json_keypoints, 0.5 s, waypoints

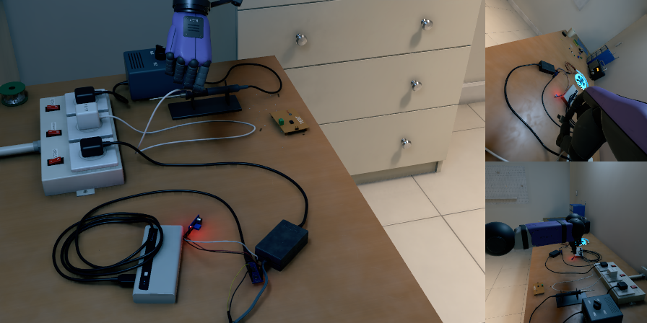R 550 -380 905, 7 -18 -98, 93 36 0, 0, tips 17 37 104, 19 58 104, 7 32 73, -8 28 67, -17 31 59. Base. Camera 1529 -53 1515, -78 -19 -60, -23 97 0
{"arm": {"points": [541.2, -358.3, 1022.6, 540.4, -383.3, 904.8, 559.1, -376.0, 904.8], "thumb": [17.4, 36.7, 103.9], "index": [18.9, 58.0, 103.6], "middle": [6.7, 32.3, 72.9], "ring": [-7.8, 28.4, 66.6], "little": [-16.9, 31.1, 58.8]}, "base": [0.0, 0.0, 0.000]}

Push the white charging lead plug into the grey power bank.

{"arm": {"points": [582.6, -390.6, 1120.5, 587.0, -427.4, 1005.9, 606.1, -418.9, 1005.8], "thumb": [17.6, 39.7, 101.9], "index": [19.5, 53.7, 101.6], "middle": [6.7, 32.3, 72.7], "ring": [-7.9, 28.4, 65.1], "little": [-16.3, 31.2, 59.5]}}
